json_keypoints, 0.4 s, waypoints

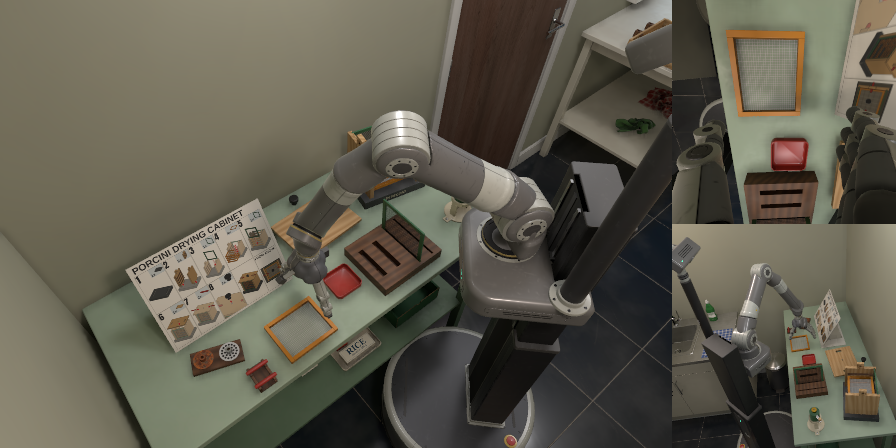R 561 37 139, 4 -2 -100, 69 -73 5, 152, tips 0 -93 176, 30 91 178, 0 90 178, -30 90 178. Base. Camera 371 781 1357, 9 -63 -77, -99 -13 -1
{"arm": {"points": [555.7, 40.1, 258.5, 501.8, 99.7, 134.5, 620.1, -25.3, 142.8], "thumb": [0.0, -92.9, 175.9], "index": [30.3, 90.8, 178.1], "middle": [0.0, 90.4, 178.0], "ring": [-30.3, 90.5, 178.1]}, "base": [0.0, 0.0, 0.000]}

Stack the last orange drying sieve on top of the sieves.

{"arm": {"points": [578.9, 105.4, 205.9, 519.7, 165.2, 84.5, 640.7, 42.6, 87.3], "thumb": [0.0, -92.7, 176.0], "index": [30.3, 90.2, 178.3], "middle": [0.0, 90.3, 178.1], "ring": [-30.3, 90.4, 178.1]}}
